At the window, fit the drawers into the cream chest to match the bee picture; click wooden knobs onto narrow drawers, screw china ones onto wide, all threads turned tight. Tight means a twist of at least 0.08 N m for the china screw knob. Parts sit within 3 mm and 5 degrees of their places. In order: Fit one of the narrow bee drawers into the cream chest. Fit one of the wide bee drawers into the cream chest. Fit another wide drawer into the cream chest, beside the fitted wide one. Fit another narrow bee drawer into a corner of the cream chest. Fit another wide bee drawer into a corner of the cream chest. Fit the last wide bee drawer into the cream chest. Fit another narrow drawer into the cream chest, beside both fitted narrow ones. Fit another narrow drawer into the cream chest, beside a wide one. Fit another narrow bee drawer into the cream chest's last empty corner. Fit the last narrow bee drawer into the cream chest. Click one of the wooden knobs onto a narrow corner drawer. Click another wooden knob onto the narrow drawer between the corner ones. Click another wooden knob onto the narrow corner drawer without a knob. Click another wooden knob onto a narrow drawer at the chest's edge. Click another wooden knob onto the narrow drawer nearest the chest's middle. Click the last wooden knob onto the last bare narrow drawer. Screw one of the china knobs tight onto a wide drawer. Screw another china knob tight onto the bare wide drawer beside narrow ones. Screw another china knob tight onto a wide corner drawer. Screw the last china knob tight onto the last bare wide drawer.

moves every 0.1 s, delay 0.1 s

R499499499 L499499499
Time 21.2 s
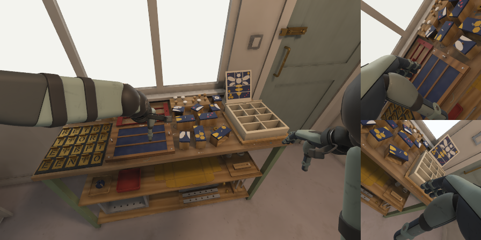C540 R584594325500600500499500600081t513490603i518589604m503590605r489590602e539513271 L471595354501600500500500400081t513510603i518411604m503411605r489410602e441514273 E499540

B502502498
B507509491
B514518482
L497501501 B522526472
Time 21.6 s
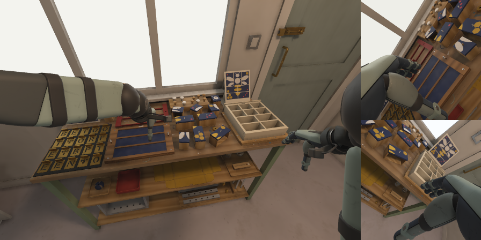C539 R583594325500600501499499600081t513490603i518589604m503590605r489590602e538513271 L470594355500600500500500400081t513510603i518411604m503411605r489410602e440514273 E499540

B529534465
B535541458
B539546452
B543549447
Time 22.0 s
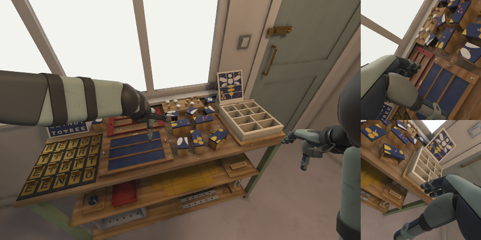C540 R583594326500600500499500600081t513490603i518589604m503590605r489590602e540513270 L470595355501600500501500400081t513510603i518411604m503411605r489410602e442515271 E499540

B545551445
B546552444
R500500499 B546552444
B544550446
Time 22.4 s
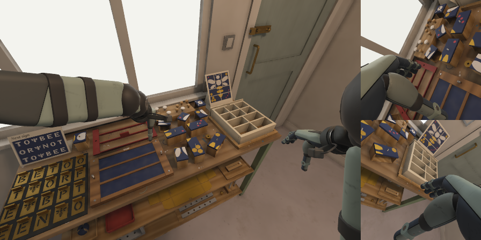C540 R583594325500600500499500600081t513490603i518589604m503590605r489590602e540513270 L471595355501600500500500400081t513510603i518411604m503411605r489410602e443514270 E499540

B540546451
B536541457
B530535463
B524528470
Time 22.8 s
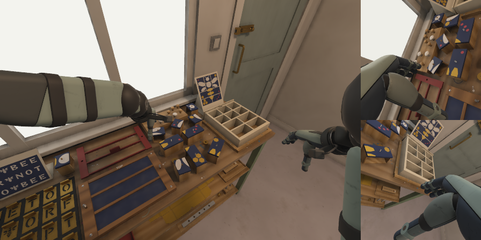C540 R584594325500600500499500600081t513490603i518589604m503590605r489590602e541513269 L471595354501600500500500400081t513510603i518411604m503411605r489410602e443514270 E499540

B516520479
B509511489
hold
hold
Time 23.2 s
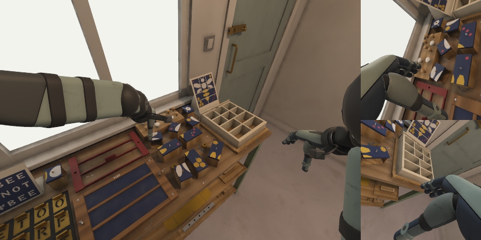C540 R584594324500600500499500600081t513490603i518589604m503590605r489590602e540513269 L471595354501600500500500400081t513510603i518411604m503411605r489410602e442514272 E499540

hold
hold
hold
hold
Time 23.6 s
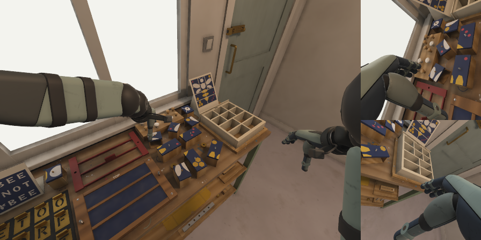C540 R583594325500600500499500600081t513490603i518589604m503590605r489590602e538513271 L471595354501600500501500400081t513510603i518411604m503411605r489410602e441514274 E499540

hold
hold
hold
hold
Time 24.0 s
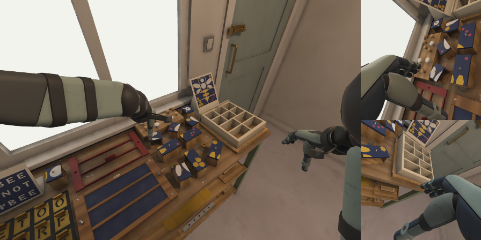C540 R583594325500600500499500600081t513490603i518589604m503590605r489590602e539513271 L471595354501600500500500400081t513510603i518411604m503411605r489410602e441514273 E499540

E502501
E519506
E547516
E577526
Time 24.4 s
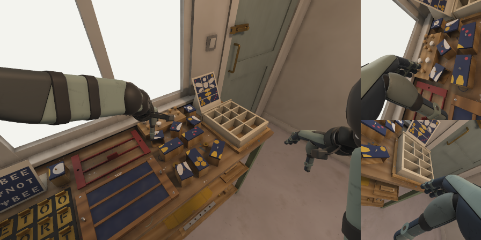C540 R587594322500600500502500600081t513490603i518589604m503590605r489590602e540513269 L475595355501600500497500400081t513510603i518411604m503411605r489410602e442514275 E501540

E593532
E588530
E561521
hold
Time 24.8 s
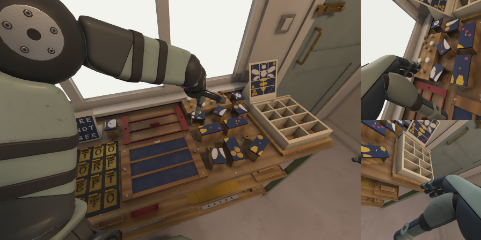C547 R613592286500600500537500593081t513490603i518589604m503590605r489590602e551511253 L520592356501600500463500407081t513510603i518411604m503411605r489410602e461512292 E522547

hold
hold
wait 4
Lr500501500
Li501500500r500515501
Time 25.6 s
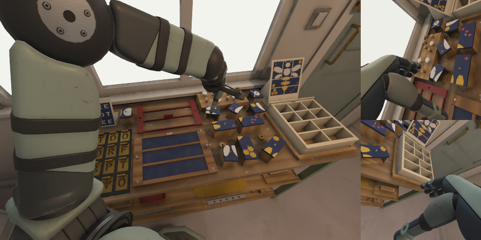C549 R617591277500600500544500590081t513490603i518589604m503590605r489590602e552510249 L529592354501600500456500410081t513510603i518411604m503411605r489410602e466511295 E526549

Li502500500m501500500r500540492
Lm502500500r502553468
Lr502538454
hold
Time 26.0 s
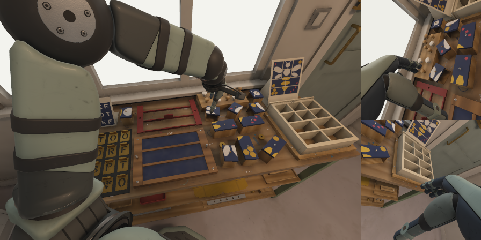C549 R617591277500600500544500590081t513490603i518589604m503590605r489590602e552510249 L529592354501600500456500410081t513510603i520411604m505411605r490460583e466511295 E526549

hold
Lr500500495
L497500500t500499500i500504501m500501500
L486504503500502500500t500496501i500508501m500505500
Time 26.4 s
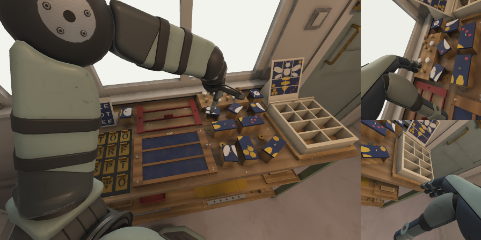C549 R617591277500600500544500590081t513490603i518589604m503590605r489590602e552510249 L529592354501600500456500410081t513511603i520411604m505411605r491466556e466511295 E526549

L472509508500505500500t500492501m500508500
L459513512500507500500t500492501i500505500m500510500
L452515514500509500500t500494500i500505500m500505500
L449516514500512500500t500495500m500505500
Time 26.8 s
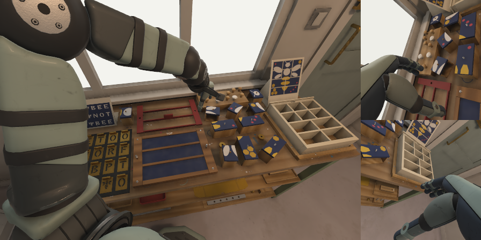C549 R617591277500600500544500590081t513490603i518589604m503590605r489590602e552510249 L514597359500600500448500415068t513502605i520421605m505420605r491466556e454512299 E526549

L450517514500513500500t500496500i500502500m500502500
L451517514500514500500t500487501i500506501m500507500r500500498
L451516514500514500500t500499500i501500500m500501500r501500500
L452515514500515500500i500499500
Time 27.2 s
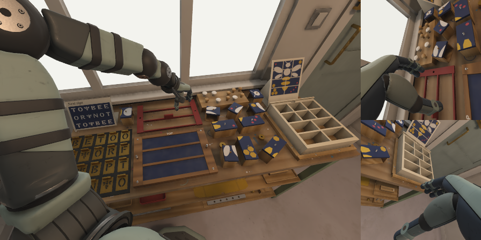C549 R617591277500600500544500590081t513490603i518589604m503590605r489590602e553510249 L497603365501600500434500425056t513494605i520425606m505425605r491466555e440515304 E526549

L452515514500516500500r500500501
L452516514500516501500
L452516514500516501500
L453516514500516500500
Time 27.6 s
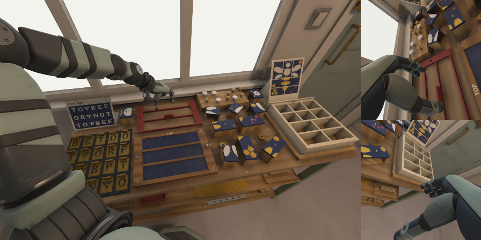C549 R617591277500600500544500590081t513490603i518589604m503590605r489590602e553510249 L477610371500600500419500442062t513498604i520423606m505423605r492466556e426523307 E526549

L453516513500516500500
L453516513500515501500
L453515514500515501500
L452515514500514500500
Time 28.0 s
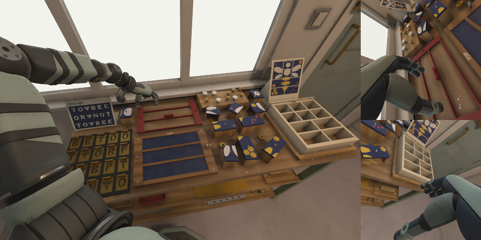C549 R617591277500600500544500590081t513490603i518589604m503590605r489590602e553510249 L458617378500600500408500461062t513498604i520423606m505423605r491466556e418531311 E526549

L452516513500513500500
L453516513500511500500
L455515513500510500500
L462512511500508500500
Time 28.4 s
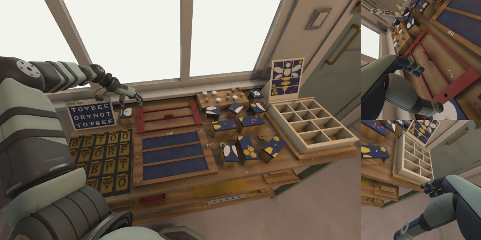C549 R617591277500600500544500590081t513490603i518589604m503590605r489590602e553510249 L438624384500600500402500479062t513498604i520423606m505423605r491466556e413544316 E526549

L471509508500505501500
L484504504
L495500500501501500500
hold
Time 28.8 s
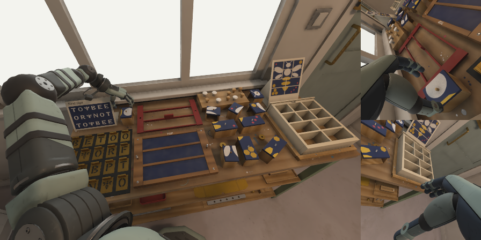C549 R617591277500600500544500590081t513490603i518589604m503590605r489590602e553510249 L428627387500600500401500485062t513498604i520423606m505423605r491466556e411555319 E526549

L501499498500500500500
hold
hold
hold
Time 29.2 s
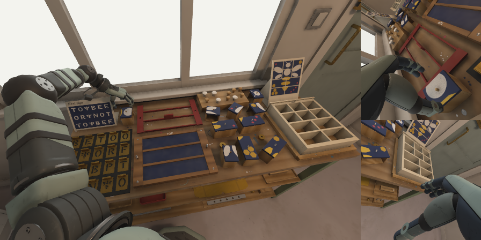C549 R617591277500600500544500590081t513490603i518589604m503590605r489590602e553510249 L427627387500600500401500485062t513498604i520423606m505423605r491466556e411556319 E526549

hold
L501497498
L502497497
hold
hold
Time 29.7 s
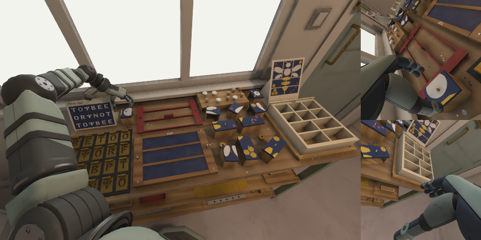C549 R617591277500600500544500590081t513490603i518589604m503590605r489590602e553510249 L428627387500600500401500485062t513498604i520423606m505423605r491466556e411555319 E526549

hold
L500506500
L501514501500501500500
L501520501
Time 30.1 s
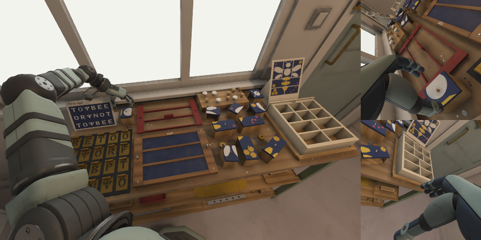C549 R617591277500600500544500590081t513490603i518589604m503590605r489590602e553510249 L428628387500600500401500485062t513498604i520423606m505423605r491466556e411556320 E526549

L501520500501501500500
L500517499
L501512498
hold
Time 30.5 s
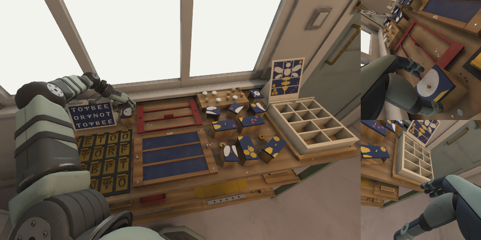C549 R617591277500600500544500590081t513490603i518589604m503590605r489590602e553510249 L428636388500600500401500487062t513498604i520423606m505423605r491466556e412562321 E526549

hold
L500499498
hold
hold
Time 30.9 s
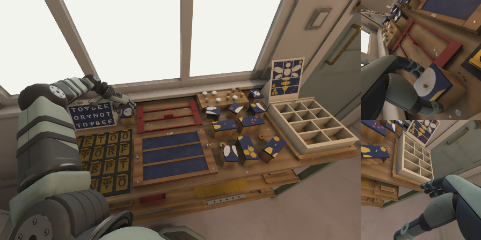C549 R617591277500600500544500590081t513490603i518589604m503590605r489590602e553510249 L428638388500600500401500487062t513498604i520423606m505423605r491466556e412563322 E526549

hold
Lt500496500i500502500m500504500
Lt500494500i500506500m500505500
Li500504500m500505500
Lt500495500i500503500m500505500
Lt500496500i500504500m500504500
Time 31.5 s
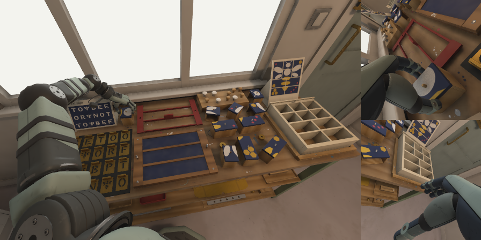C549 R617591277500600500544500590081t513490603i518589604m503590605r489590602e553510249 L428638388500600500401500487052t513493604i520427606m505428605r491466556e412563322 E526549

Lt499500500m500499500
Lt500499500i500499500m500501500
Lt501484499i500505500m500508499r500500499
Lt502469494i499512499m500515497r500500497
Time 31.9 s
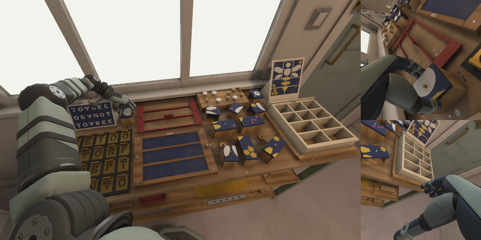C549 R617591277500600500544500590081t513490603i518589604m503590605r489590602e553510249 L428638388500600500401500487052t513493604i520428606m505429605r491466556e412563322 E526549

Lt503463490i499518497m500518495
L501491499t502468492i499516498m500517496
L501478499t502471493r500500498
L501463499t501477496i499512499m499513498r500500498
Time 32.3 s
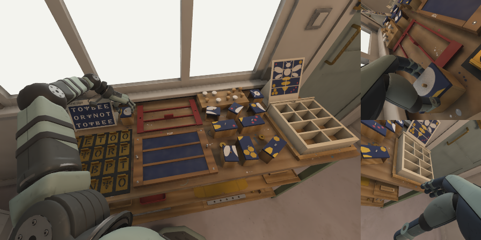C549 R617591277500600500544500590081t513490603i518589604m503590605r489590602e553510249 L428636388500600500401500487048t513490605i520429605m506429605r491466553e412562321 E526549

L501451498t501483497i499508499m499510498r500500498
L506446497500497500500t500487499i500506500m499508499r500500498
L514447495500493501500t500491499i500504500m500506499r500500498
L526458493500490501500t500493499i500503500m500505499r500499498
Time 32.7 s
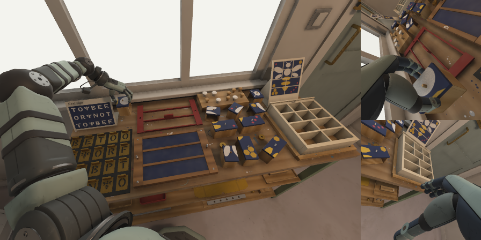C549 R617591277500600500544500590081t513490603i518589604m503590605r489590602e553510249 L429617388500600500401500484049t513491605i520429605m505429605r491466550e412551318 E526549

L539475489500488500500t500491499e507464484
L547489487500486500500t500487499i500506500m500507499r500499499e508470486
L550496486500485500500t501482498i499508499m500509498r500499499
L550498486500484500500t501480497i499509499m500510498
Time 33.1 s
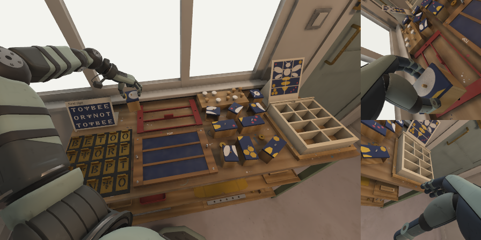C549 R617591277500600500544500590081t513490603i518589604m503590605r489590602e553510249 L445608384500600500406500466049t513491604i520429605m505429605r491465548e414536312 E526549

L550499486500483500500r500499499
L550499486500483500500t501481498
L550499487500483500500t501483498i500508500
L550499487500482500500t501484498i500507500m500509499
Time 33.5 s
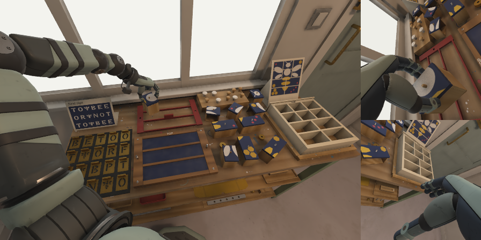C549 R617591277500600500544500590081t513490603i518589604m503590605r489590602e553510249 L466608379499600499417499445049t513491604i520430605m505430605r491464547e420527308 E526549

L550499487500481500500t501485499m500508499
L549499487501482500500t501486499i499506500
L549499487501482500500
L549499487500482500500t501485498
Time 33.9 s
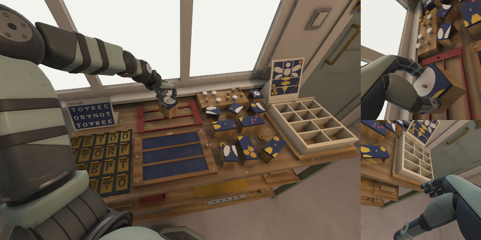C549 R617591277500600500544500590081t513490603i518589604m503590605r489590602e553510249 L486608374499600499434499425049t513491605i520429605m506430605r491464547e432521308 E526549

L550498487500482500500t501483498i500508500m499509499
L550499486500483500500t501482497i500508499m499510498
L550499486500483500500t501481497i500509499e550501498
L551499487500484500500
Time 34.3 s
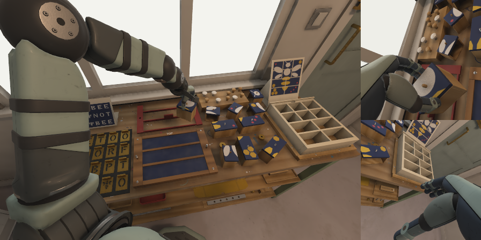C549 R617591277500600500544500590081t513490603i518589604m503590605r489590602e552510249 L506608368499600499455498411049t513491604i520429605m505430605r491464547e452518307 E526549

L551499487501485499500t501482498
L550499487501486499500t500484498i499507499m500509498
L550499486500487500500i499507500m500508499
L544499488500490500500t500486499i499506500
